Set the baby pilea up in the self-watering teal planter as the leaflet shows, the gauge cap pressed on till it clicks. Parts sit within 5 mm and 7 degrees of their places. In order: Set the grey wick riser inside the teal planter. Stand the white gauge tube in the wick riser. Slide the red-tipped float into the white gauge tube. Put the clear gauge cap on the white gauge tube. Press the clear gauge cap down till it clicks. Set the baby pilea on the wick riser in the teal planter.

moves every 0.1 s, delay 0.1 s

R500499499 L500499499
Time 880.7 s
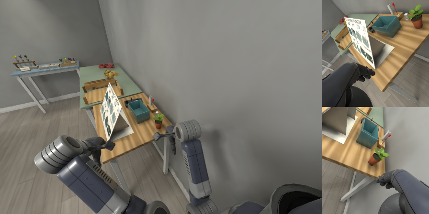C537 R512628344500600500478500598096t515488623i521606624m504606625r487607622l472604602e535637275 L435619319500600500522500402096t515512623i521394624m504394625r487393622l472396602e492613265

R500497499 L500497499
R500492499e500492500 L500492499e500492500
R500485499e501484499 L500486499e500485499
R500479498e500480500 L500479498e500480500
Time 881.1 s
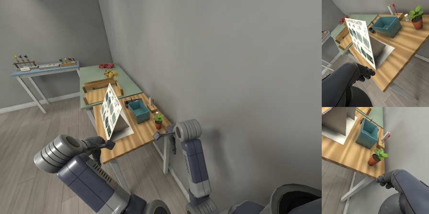C537 R512628344500600500478500598096t515488623i521606624m504606625r487607622l472604602e535637275 L435619319500600500522500402096t515512623i521394624m504394625r487393622l472396602e492613265

R500474498e498478504 L500474498e499477504
R499474499e498478504 L499475499e499477504
R499477500e499479502 L499478499e500478502
R500480499e500480500 L500479499e500479501
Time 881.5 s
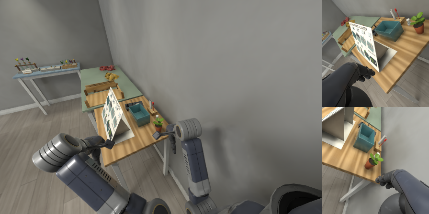C537 R512626345500600500478500598096t515488623i521606624m504606625r487607622l472604602e535637277 L435618319500600500522500402096t515512623i521394624m504394625r487393622l472396602e492612267

R500481499e500480499 L500480499e500481500
R500480499e500480500 L500480499e500481500
R500480499e500480500 L500480499e500480500
R500480499e500480500 L500480499e500480500
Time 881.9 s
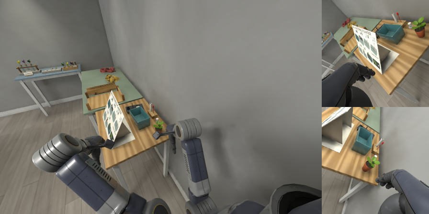C537 R512627345500600500478500598096t515488623i521606624m504606625r487607622l472604602e535637277 L435617319500600500522500402096t515512623i521394624m504394625r487393622l472396602e492612267

R500481498e501480499 L500481499e500481499
R500484498e502481496 L500484499e500483497
R500490499e502487496 L500490498e500488496
L500497498
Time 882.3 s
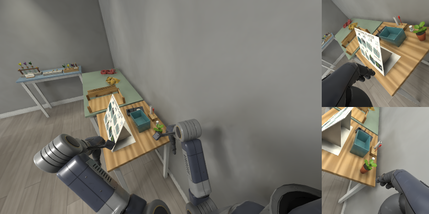C537 R512628344500600500478500598096t515488623i521606624m504606625r487607622l472604602e535637275 L435619319500600500522500402096t515512623i521394624m504394625r487393622l472396602e492613265

hold
hold
hold
hold
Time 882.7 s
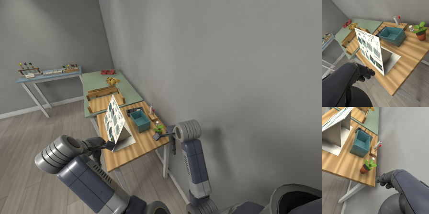C537 R512628344500600500478500598096t515488623i521606624m504606625r487607622l472604602e535637275 L436619319500600500522500402096t515512623i521394624m504394625r487393622l472396602e492613265

B500501499
B501506498
B501512495
B502519492
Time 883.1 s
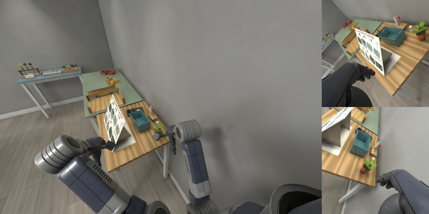C537 R511628344500600500478500598096t515488623i521606624m504606625r487607622l472604602e534637275 L435619319499600500522500402096t515512623i521394624m504394625r487393622l472396602e491613265

B503526489
B504532487
B504538484
B505543482
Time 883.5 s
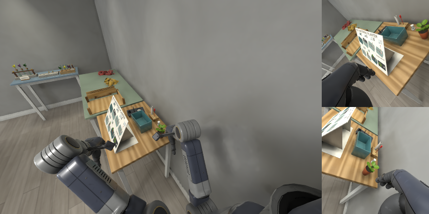C537 R511628344500600500478500598096t515488623i521606624m504606625r487607622l472604602e535637275 L435619319500600500522500402096t515512623i521394624m504394625r487393622l472396602e492613265

B506548480
B507552478
B507557476
B508560474
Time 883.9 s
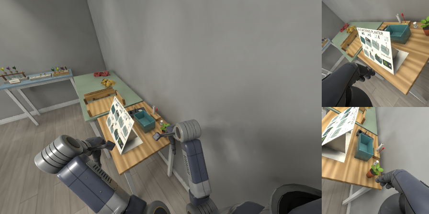C537 R511628345500600500478500598096t515488623i521606624m504606625r487607622l472604602e535637275 L435619319500600500522500402096t515512623i521394624m504394625r487393622l472396602e492613265

B508563473
B508565472
B509567472
B509568471
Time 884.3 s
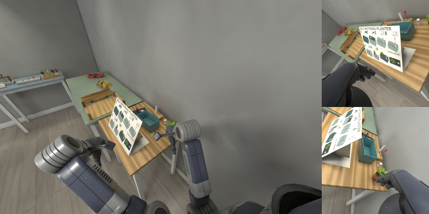C537 R512628345500600500478500598096t515488623i521606624m504606625r487607622l472604602e535637276 L435619320500600500522500402096t515512623i521394624m504394625r487393622l472396602e492613266

B509568471
B509568471
B509567472
B508565473
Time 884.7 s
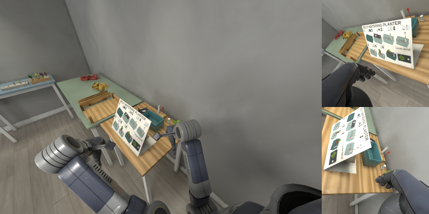C537 R512628345500600500478500598096t515488623i521606624m504606625r487607622l472604602e535637275 L436619320500600500522500402096t515512623i521394624m504394625r487393622l472396602e493613266

B508562474
B508560474
B507556476
B506552478
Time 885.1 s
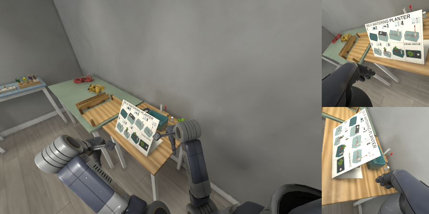C537 R512628345500600500478500598096t515488623i521606624m504606625r487607622l472604602e536637275 L436619320500600500522500402096t515512623i521394624m504394625r487393622l472396602e493613266

L501499499 B506548480
B505543482
B504537484
B504531487
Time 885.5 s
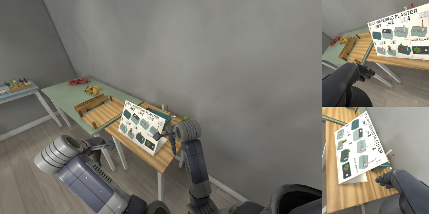C537 R512628345500600500478500598096t515488623i521606624m504606625r487607622l472604602e536637275 L436619319500600500522500402096t515512623i521394624m504394625r487393622l472396602e493613266

B503525489
B502518492
B501512495
hold
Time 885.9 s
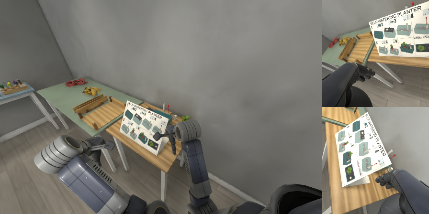C537 R512628344500600500478500598096t515488623i521606624m504606625r487607622l472604602e536637275 L436619319500600500522500402096t515512623i521394624m504394625r487393622l472396602e493613265

B502502498
B507504496
B513509493
B519513491
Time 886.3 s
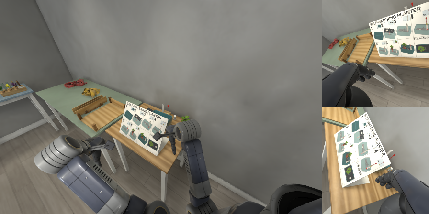C536 R511628345500600500478500598096t515488623i521606624m504606625r487607622l472604602e534637276 L435619320499600500522500402096t515512623i521394624m504394625r487393622l472396602e491613267

B525516488
B530520485
B534523483
B539525480
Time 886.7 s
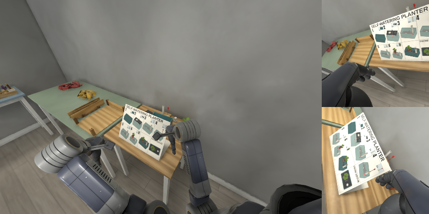C537 R512628345500600500478500598096t515488623i521606624m504606625r487607622l472604602e535637276 L435619320500600500522500402096t515512623i521394624m504394625r487393622l472396602e492613266

B543527478
B547530476
B550532475
B553534473
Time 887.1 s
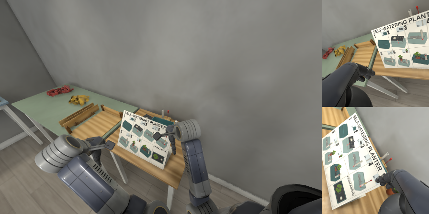C537 R511628345500600500478500598096t515488623i521606624m504606625r487607622l472604602e535637276 L435619320500600500522500402096t515512623i521394624m504394625r487393622l472396602e492613266

B556535472
B557536471
B558537471
B559538470
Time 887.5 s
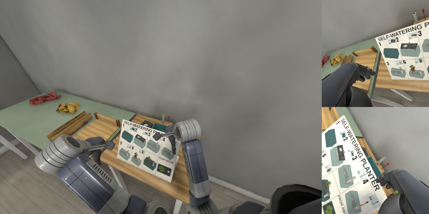C537 R512628345500600500478500598096t515488623i521606624m504606625r487607622l472604602e535637275 L435619320500600500522500402096t515512623i521394624m504394625r487393622l472396602e493613266

B559537470
B558536471
B556536472
B555535472
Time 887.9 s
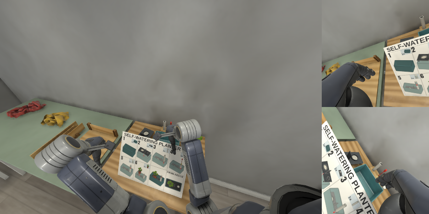C537 R512628344500600500478500598096t515488623i521606624m504606625r487607622l472604602e536637275 L436619319500600500522500402096t515512623i521394624m504394625r487393622l472396602e493613265

B553533473
B549532475
B545530477
B542527479
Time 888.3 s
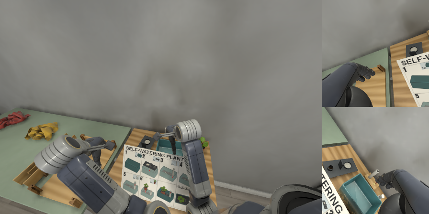C537 R512628344500600500478500598096t515488623i521606624m504606625r487607622l472604602e536637275 L436619319500600500522500402096t515512623i521394624m504394625r487393622l472396602e493613265

B538524481
B533521483
B528518485
B523515488
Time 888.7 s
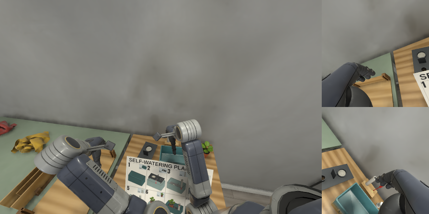C537 R512628344500600500478500598096t515488623i521606624m504606625r487607622l472604602e536637274 L436619319500600500522500402096t515512623i521394624m504394625r487393622l472396602e493613265

B517512492
B511508495
B505503497
hold
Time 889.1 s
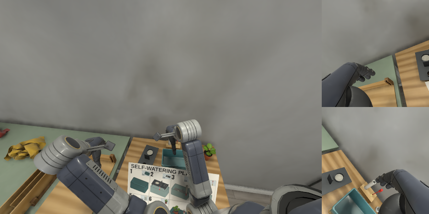C537 R512628344500600500478500598096t515488623i521606624m504606625r487607622l472604602e536637274 L436619319500600500522500402096t515512623i521394624m504394625r487393622l472396602e494613265

hold
hold
hold
hold
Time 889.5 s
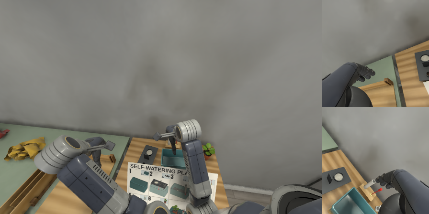C537 R512628345500600500478500598096t515488623i521606624m504606625r487607622l472604602e535637276 L435619319500600500522500402096t515512623i521394624m504394625r487393622l472396602e492613266

hold
hold
hold
hold
